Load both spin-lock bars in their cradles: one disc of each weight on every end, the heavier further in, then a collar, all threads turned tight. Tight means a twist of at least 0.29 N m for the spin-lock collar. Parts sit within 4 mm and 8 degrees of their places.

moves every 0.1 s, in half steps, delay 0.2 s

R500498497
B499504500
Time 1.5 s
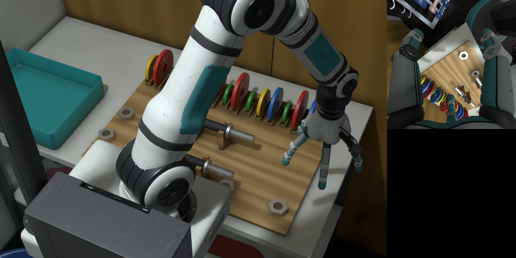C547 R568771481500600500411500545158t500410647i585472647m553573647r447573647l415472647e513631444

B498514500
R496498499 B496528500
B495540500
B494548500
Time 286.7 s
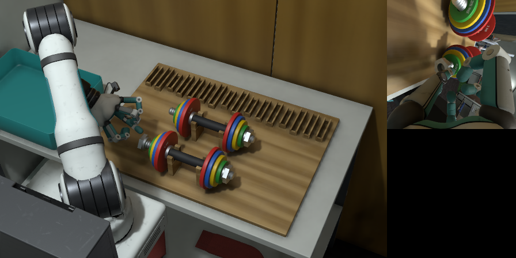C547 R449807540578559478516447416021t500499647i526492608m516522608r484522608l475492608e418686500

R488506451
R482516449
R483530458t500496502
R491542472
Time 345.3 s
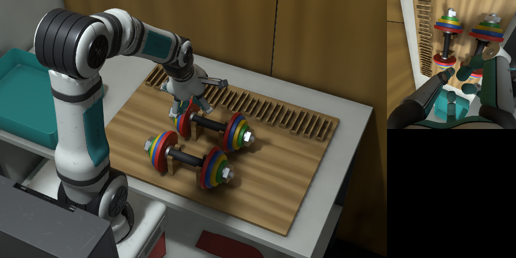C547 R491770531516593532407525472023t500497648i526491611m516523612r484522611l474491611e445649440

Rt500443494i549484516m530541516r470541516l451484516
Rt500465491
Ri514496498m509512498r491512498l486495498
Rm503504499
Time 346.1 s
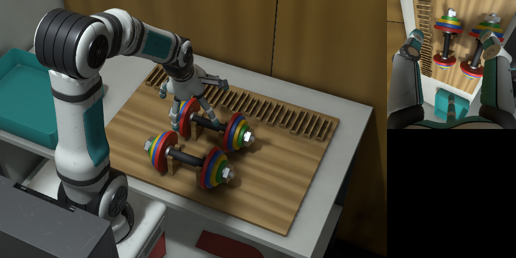C547 R491770531516593532407525472158t500410647i585472647m553573647r447573647l415472647e445649440

hold
hold
hold
hold
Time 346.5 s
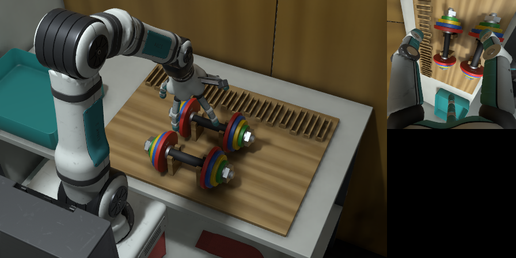C547 R491770531516593532407525472158t500410647i586472647m553573647r447573647l415472646e445649440

hold
hold
hold
hold
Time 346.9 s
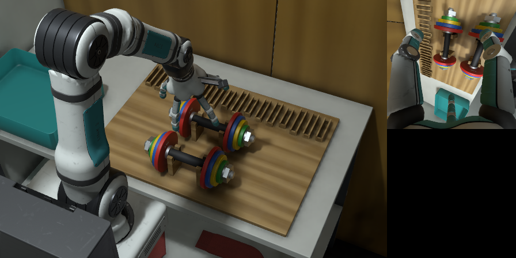C547 R491770531516593532407525472158t500410647i586472647m553573647r447573647l415472646e445649440

done
